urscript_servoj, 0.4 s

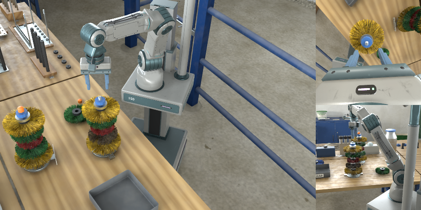R joints -37 31 -72 75 29 95 126, 552 -61 1148, -1 0 -100, 41 -91 0, 60. Torso joints 441. Base. Camera 1478 436 1944, -73 -20 -65, -30 95 5
servoj([-0.6502, 0.5326, -1.2550, 1.3055, 0.5003, 1.6503, 2.2044])
rq_move(117)
set_torso([0.441])
set_base([0.000, 0.000, 0.0000])

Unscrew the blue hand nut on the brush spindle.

servoj([-0.6742, 0.5644, -1.2297, 1.4008, 0.5283, 1.5429, 2.2035])
set_base([0.000, 0.000, 0.0002])
